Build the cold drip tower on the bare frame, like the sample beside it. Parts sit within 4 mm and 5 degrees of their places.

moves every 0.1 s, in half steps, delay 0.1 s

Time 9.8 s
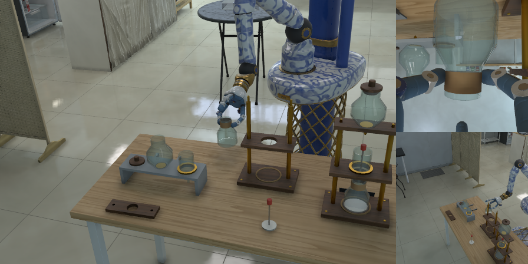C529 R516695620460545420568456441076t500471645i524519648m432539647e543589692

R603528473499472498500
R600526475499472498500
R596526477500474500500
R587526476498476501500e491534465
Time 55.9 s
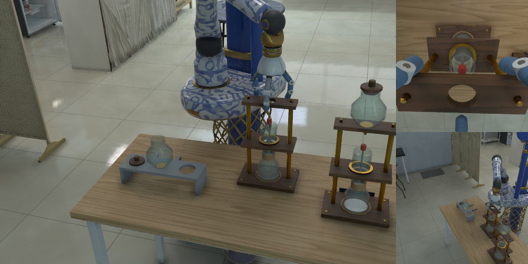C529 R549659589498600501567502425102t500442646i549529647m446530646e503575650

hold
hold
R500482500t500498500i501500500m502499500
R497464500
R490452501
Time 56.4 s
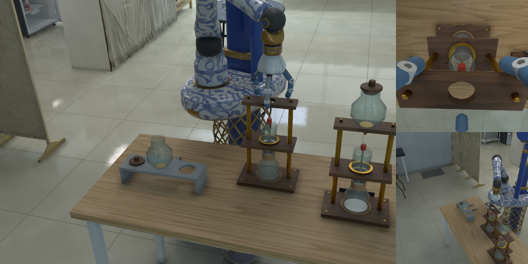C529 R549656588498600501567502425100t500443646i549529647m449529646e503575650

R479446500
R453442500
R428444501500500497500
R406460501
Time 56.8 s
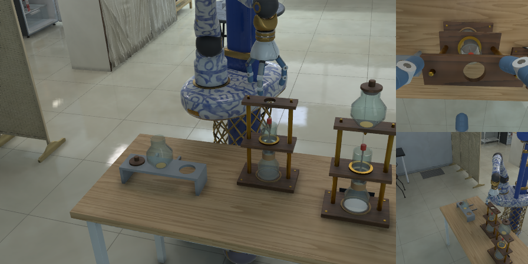C529 R542644588499600500567501425100t500442646i550529647m449529646e501572655

R396480502
R393502501
R393518501
R396530502
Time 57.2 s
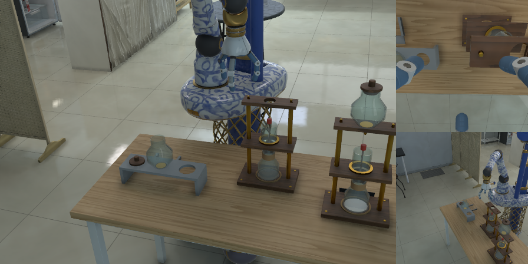C529 R519642589500600501567501425100t500442646i550529647m449529646e495568664

R399538502498502501500
R403544501
R405548502
R405552502e461510494
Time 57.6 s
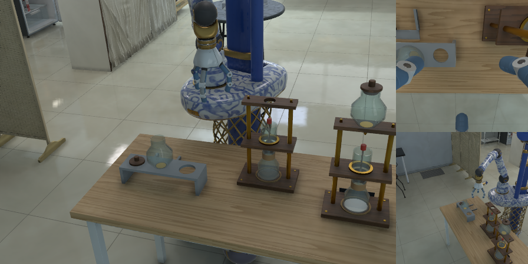C529 R498651589500600500566500425100t500442646i550529647m449529646e490568666

R408554502
R409556501
R412558501
R410560503
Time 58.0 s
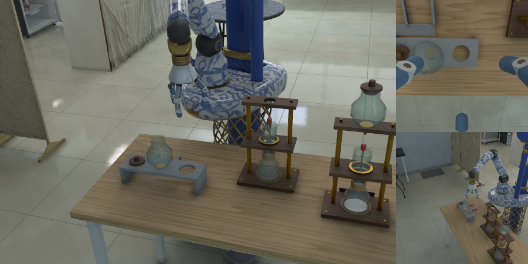C529 R477663589500600500566500425100t500442646i550529647m449529646e481570664

R412562501
R418562502
R428558501
R449546502
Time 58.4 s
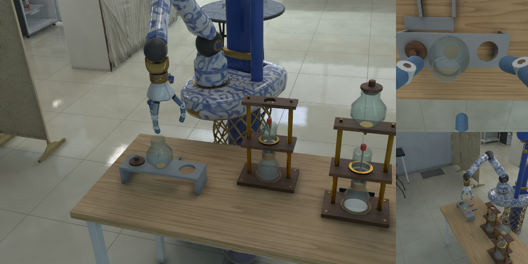C529 R457678590500600500566500425100t500442646i550529647m449529646e469578659

R470532502500502500500
R486516502
hold
hold
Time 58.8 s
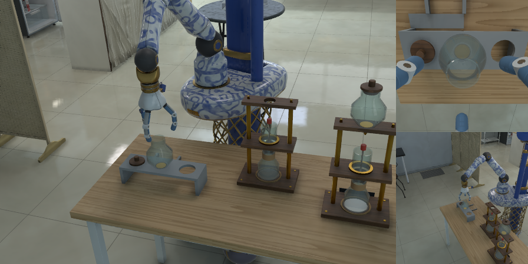C529 R453682590501600501565500424100t500442646i550529647m449529646e466580658

hold
hold
R503510500t500503500i498499500m503498500
R503522500t500505500i496498500m505497500
R503534500498500501500m505497500
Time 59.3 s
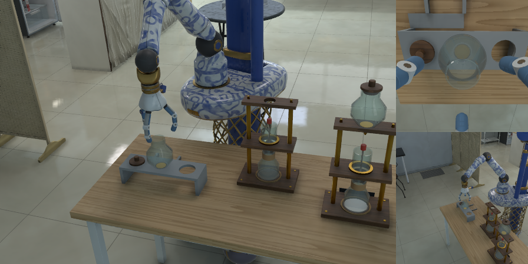C529 R453684590500600500565500424098t500443646i549528647m451528646e466580658

R503540500t500503500i496498500m505497500
R503534500t500502500i496498500m505497500
R500526500i496498500m505497500
R500514500t500503500i496497500m505498500
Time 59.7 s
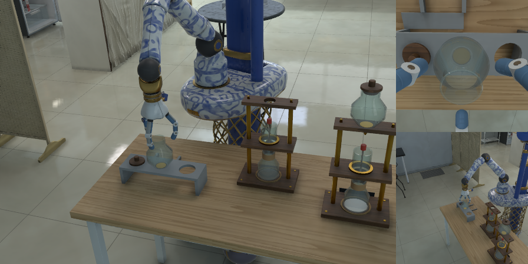C529 R453692590500600500565500424087t500447646i545526647m457525646e465582655

Rt500505500i496497500m505498500
Rt500505500i496497500m504498500
Rt500505500i496498500m504497500
Rt500505500i496498500m504497500
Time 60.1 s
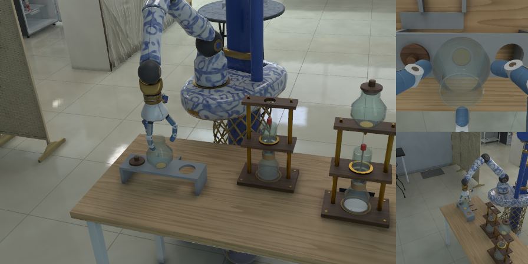C529 R453693590500600500565500424077t500452646i540523647m462522646e464583654

Rt500505500i495498500m504498500
Rt500505500i496498500m504498500
Rt500505500i496497500m504498500
Rt500504500i496497500m504498500
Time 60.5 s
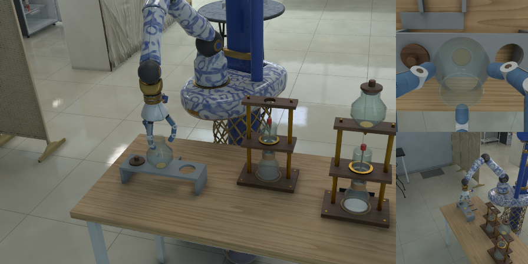C529 R453693590500600500565500424066t500458646i536521647m466520646e464583654

Rt500504500i495497500m504498500
Rt500504500i495498500m504498500
Rt500504500i495498500m504498500
Rt500504500i495497500m504498500
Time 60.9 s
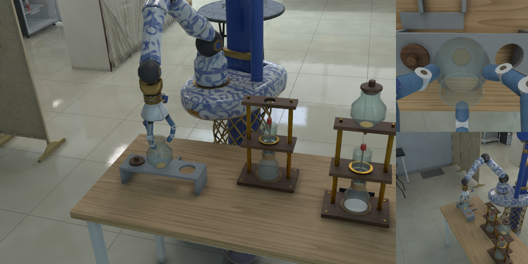C529 R453693590500600500565500424056t500463646i531518647m470517646e464583654

Rt500504500i495497500m504498500
Rt500504500i495497500m499500500
Rt500504500i500500499
Rt500504499i493496497m506496498
Rt500512496i483490493m518489493
Rt500519493i473484487m527484488
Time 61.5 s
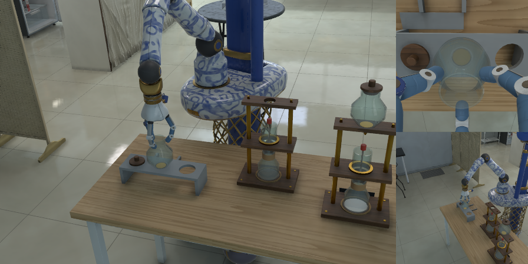C529 R453693590500600500565500424048t500467646i527516646m472516646e464583654

Rt500521492i473484486m527484487
Rm526485487
hold
hold
R500482500
